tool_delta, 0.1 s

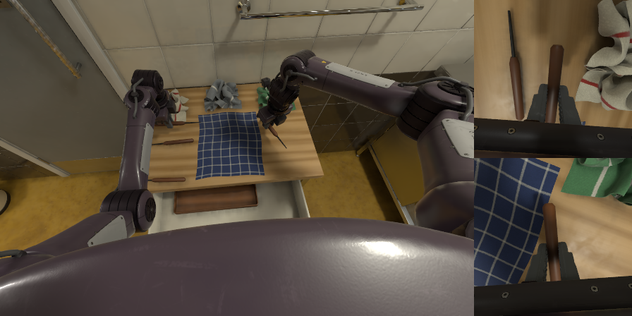R 121 601 468, -6 98 20, 87 -5 50, 15. L -259 602 476, -1 100 9, -6 -9 99, 14. Base. Camera 787, 0 88 47, 100 0 0

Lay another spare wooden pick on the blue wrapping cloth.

R497502497501502483485 L470499501500500499486 B500500500
